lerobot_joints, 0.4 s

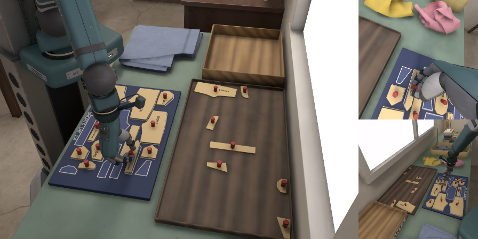R joints 19 24 118 29 62, 499 -111 43, 2 56 -83, 20 -82 -54, 8, tips 15 34 125, 24 58 126, 7 57 125. Torso joints 556. Base. Camera 1023 -493 738, -50 55 -67, 74 67 0
{"j1.pos": 18.9, "j2.pos": 24.2, "j3.pos": 118.1, "j4.pos": 29.4, "j5.pos": 62.1, "grip.pos": 9, "thumb_x.pos": 15.1, "thumb_y.pos": 34.2, "thumb_z.pos": 124.6, "index_x.pos": 24.0, "index_y.pos": 57.7, "index_z.pos": 125.6, "middle_x.pos": 6.5, "middle_y.pos": 57.4, "middle_z.pos": 125.1, "t1.pos": 555.7, "forward.pos": 0.0, "left.pos": 0.0, "turn_left.pos": 0.0}

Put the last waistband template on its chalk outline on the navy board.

{"j1.pos": 18.6, "j2.pos": 24.6, "j3.pos": 118.0, "j4.pos": 29.0, "j5.pos": 62.0, "grip.pos": 20, "thumb_x.pos": 15.0, "thumb_y.pos": 28.9, "thumb_z.pos": 124.7, "index_x.pos": 23.9, "index_y.pos": 64.2, "index_z.pos": 125.5, "middle_x.pos": 6.5, "middle_y.pos": 63.5, "middle_z.pos": 125.3, "t1.pos": 555.7, "forward.pos": 0.2, "left.pos": 0.0, "turn_left.pos": 0.0}
